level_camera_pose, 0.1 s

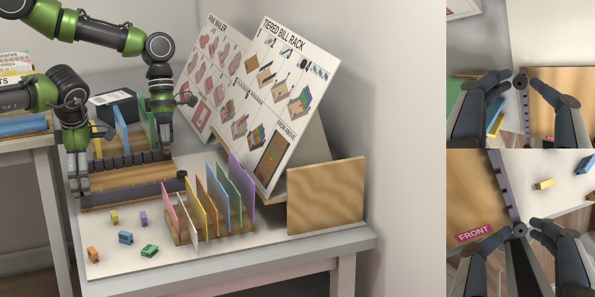R -336 628 1227, 3 97 -23, 11 -24 -97, 29, tips 0 -23 145, 12 23 147, -12 23 147. L -174 629 1455, -3 97 23, 11 23 -97, 29, tips 0 24 145, 12 -23 147, -12 -23 147. Base. Camera 691, -2 41 91, 100 5 0
R416657557503597477511476403029t500500500i500500500m500500500 L457657614497597523511523403029t500500500i500500500m500500500 B500500500

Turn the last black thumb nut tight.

R416657557515597483566477428029m500501500 L457657614485597517564523427030
